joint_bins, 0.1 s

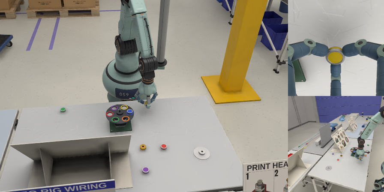R joints -20 9 133 -6 30 -42, 304 117 47, 0 0 -100, 39 92 0, 26, tips 0 -22 132, 18 9 132, -18 10 132. Torso joints 268. Base. Camera 1454 64 990, -79 2 -61, 1 100 2

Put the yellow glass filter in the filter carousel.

139 123 124 132 136 113 19 128 129 127 127 127 128 129 127 127 128 128 128 128
